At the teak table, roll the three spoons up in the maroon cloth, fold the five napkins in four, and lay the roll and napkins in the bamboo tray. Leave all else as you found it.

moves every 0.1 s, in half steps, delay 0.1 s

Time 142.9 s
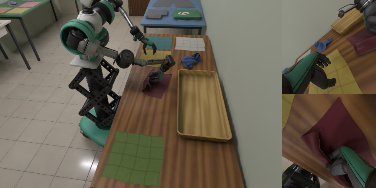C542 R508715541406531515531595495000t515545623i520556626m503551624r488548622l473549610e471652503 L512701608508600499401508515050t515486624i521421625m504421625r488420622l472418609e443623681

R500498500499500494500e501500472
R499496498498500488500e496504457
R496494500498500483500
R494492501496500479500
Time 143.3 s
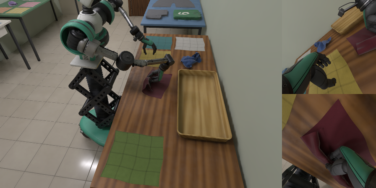C542 R508715541408537515536593494000t515545623i520556626m503551624r488548622l473549610e471652499 L512701608508600499401509515050t515486624i521421625m504421625r488420622l472418609e443623681

R492492502496502475500
R492490502497502472500e485506436
R491488500496500471500e484504439
R491488500495500469500e483502446
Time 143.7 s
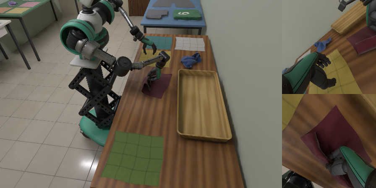C542 R506714541416553514552585491000t515544623i520556626m503551624r488548622l473549610e468654487 L512701608508600499401508515050t515486624i521421625m504421625r488420622l472418609e443623681

R490488503496500466500
R488490504496500466500
R488492502494500467500t504528484
R488492502495500469500
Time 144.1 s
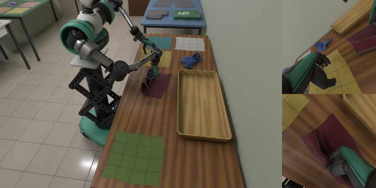C542 R505713541431572512571570489000t515544623i520556626m503551624r488548622l473549610e464655476 L512701608508600499401509515050t515486624i521421625m504421625r488420622l472418609e443623681

R488494502497500472500
R486496503497500472500
R486498503495500473500e481512481
R484498504494500471500
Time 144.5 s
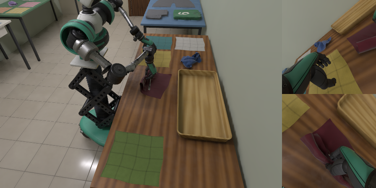C542 R503712542447585509583553487000t515544623i520556626m503550624r488548622l473549610e460655470 L512701608508600499401508515050t515486624i521421625m504421625r488420622l472418609e443623681

R483498502493500470500
R479500502495500469500
R477502503495500469500
R477502503495500469500
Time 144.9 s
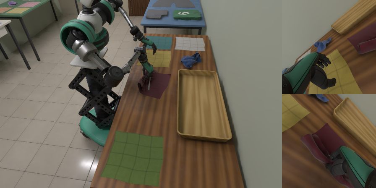C542 R500713542466594506593534485000t515544623i520556626m503550624r488548622l473549610e457657466 L512701608508600499401508515050t515486624i521421625m504421625r488420622l472418609e443623681

R478502505495500469500
R476504506495500469500
R478504505496500471500
R479502504495500473500
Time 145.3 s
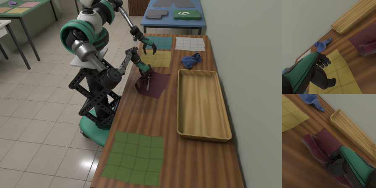C542 R496714543488599502598512484000t515544623i520556626m503550624r488548622l473549610e453660464 L512701608508600499401508515050t515486624i521421625m504421625r488420622l472418609e443623681

R480502501495500478500
R483502502496500479500
R486502503498500483500e496502500
R490502503498500488500
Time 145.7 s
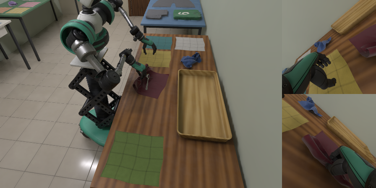C542 R493714543504600500599496484000t515544623i520556626m503550624r488548622l473549610e451662463 L512701608508600499401509515050t515486624i521421625m504421625r488420622l472418609e443623681

R494500501498500492500
R496502500
hold
hold
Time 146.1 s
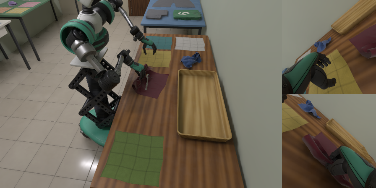C542 R493715543509600499598491484000t515544623i520556626m503550624r488548622l473549610e450662464 L512701608508600499401508515050t515486624i521421625m504421625r488420622l472418609e443623681

hold
R498498501499500498500
R498500501497500495500
R496500502495500491500
R496502502495500487500
R495502503493500483500
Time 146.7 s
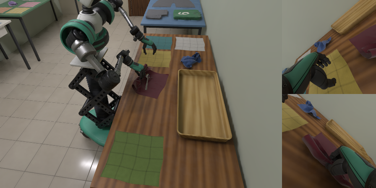C542 R492715543512599497598488484000t515544623i520556626m503551624r488548622l473549610e450662464 L512701608508600499401509515050t515486624i521421625m504421625r488420622l472418609e443623681

R495504503493502481500
R493504504491502478500
R493506504490502476500
R492506502489500474500
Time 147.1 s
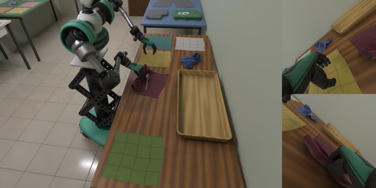C542 R492715544524597492595475484000t515544623i520555626m503551624r488548622l473549610e450665467 L512701608508600499401509515050t515486624i521421625m504421625r488420622l472418609e443623681

R492508502488500472500e505510522
R493508504488500472500e507510526
R494506505488500472500e505512527
R491506505489500474500
